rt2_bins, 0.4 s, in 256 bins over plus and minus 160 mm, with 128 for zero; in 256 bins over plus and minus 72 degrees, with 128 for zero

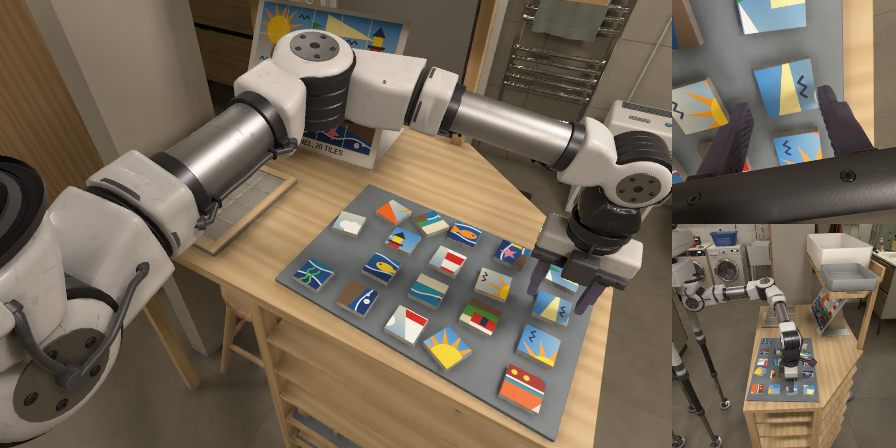R 690 -363 49, 0 0 -100, -3 -100 0, 54. Base. Camera 222 -266 539, 62 36 -69, 50 -87 -1

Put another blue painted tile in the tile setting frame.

0 129 127 125 128 128 128 129 128 128 128
